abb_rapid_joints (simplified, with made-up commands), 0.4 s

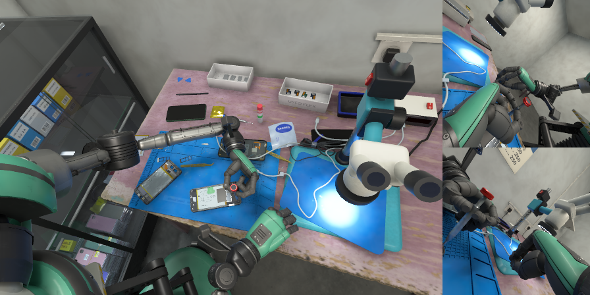R joints 24 21 -62 106 -42 -53 67, 494 46 50, 61 10 -79, 76 24 61, 0, tips 13 40 123, 21 48 125, 4 50 125, -12 51 122, -28 53 109. L joints 39 34 -39 58 128 -96 -20, 410 146 81, -81 -57 -14, -58 82 2, 0, tips 19 -38 106, 19 -54 107, 7 -45 63, -10 -43 56, -22 -41 51. Torso joints 246. Camera 362 -77 694, 13 52 -84, 88 -45 -15
T_ROB_R: MoveAbsJ [24.1,20.8,-61.6,105.8,-41.7,-53.3,67.1], v10, fine, tool0;
T_ROB_R: g_MoveTo 0.0;
T_ROB_R: Set_thumb [13.1,39.6,123.1];
T_ROB_R: Set_index [21.1,48.3,124.9];
T_ROB_R: Set_middle [4.2,49.6,125.0];
T_ROB_R: Set_ring [-12.3,51.0,121.8];
T_ROB_R: Set_little [-27.8,52.8,109.2];
T_ROB_L: MoveAbsJ [39.2,34.2,-38.9,58.4,127.7,-96.5,-20.2], v10, fine, tool0;
T_ROB_L: g_MoveTo 0.0;
T_ROB_L: Set_thumb [19.2,-37.7,105.7];
T_ROB_L: Set_index [19.4,-54.3,107.1];
T_ROB_L: Set_middle [6.8,-45.3,62.8];
T_ROB_L: Set_ring [-10.4,-42.9,56.3];
T_ROB_L: Set_little [-21.8,-41.3,51.1];
Set_torso [245.8];

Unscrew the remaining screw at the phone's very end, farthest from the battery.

T_ROB_R: MoveAbsJ [24.1,20.7,-61.6,105.7,-41.7,-53.3,67.1], v10, fine, tool0;
T_ROB_R: g_MoveTo 0.2;
T_ROB_R: Set_thumb [14.7,42.4,122.7];
T_ROB_R: Set_index [22.1,50.5,125.0];
T_ROB_R: Set_middle [4.3,49.6,124.6];
T_ROB_R: Set_ring [-12.3,50.9,121.8];
T_ROB_R: Set_little [-27.7,53.4,109.2];
T_ROB_L: MoveAbsJ [34.9,37.0,-37.0,63.7,129.7,-90.2,-19.2], v60, fine, tool0;
T_ROB_L: Set_thumb [20.9,-53.0,97.4];
T_ROB_L: Set_index [22.4,-39.5,96.5];
T_ROB_L: Set_middle [6.8,-44.9,63.2];
T_ROB_L: Set_ring [-10.6,-42.6,56.3];
T_ROB_L: Set_little [-21.2,-41.0,51.7];
